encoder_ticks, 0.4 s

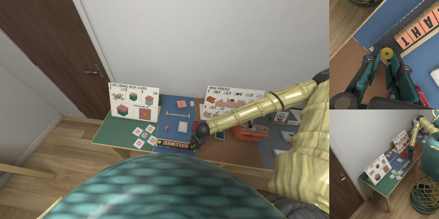R joints 103 46 34 138 -122 -53 -16, 418 -207 49, 0 0 -100, 91 41 0, 22. Torso joints 777. Base. Camera 126 0 819, 62 1 -78, 2 -100 0
3223,2574,2435,3623,655,1440,1868,22,777,0,0,2048

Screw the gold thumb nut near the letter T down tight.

3123,2652,2548,3640,646,1344,2386,16,776,0,0,2048
